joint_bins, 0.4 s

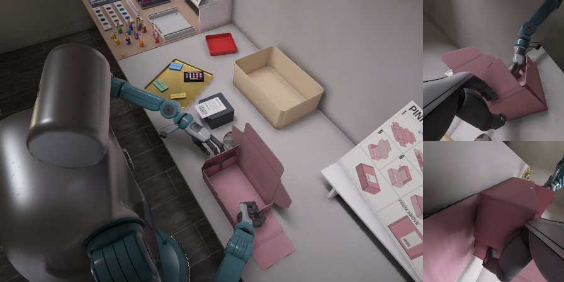R joints 10 38 -34 106 41 -20 -85, 492 -161 38, 88 -2 -47, -1 100 -7, 0, tips 19 35 107, 20 48 107, 6 45 62. L joints 32 52 -57 108 94 -18 -48, 440 103 81, 24 -45 -86, -41 76 -51, 38, tips 16 -28 124, 21 -75 126, 4 -86 125. Torso joints 304. Base. Camera 135 -437 1030, 28 51 -81, 88 -48 1

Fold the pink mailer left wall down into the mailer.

128 128 128 128 128 128 128 0 128 128 128 128 128 128 128 128 128 128 85 154 82 183 69 35 163 126 150 132 129 113 128 128 128 129 128 128 128 128
